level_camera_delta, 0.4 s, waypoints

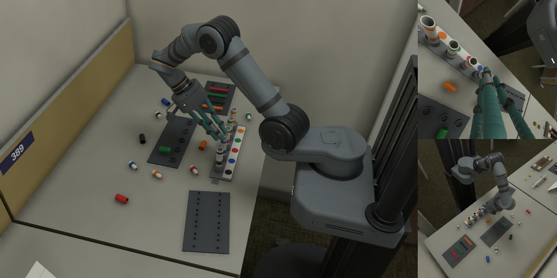R 64 841 973, 60 78 -17, 75 -63 -21, 27. Base. Camera 1705, 2 66 75, 100 -3 0

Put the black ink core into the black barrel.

R489486513498499508500
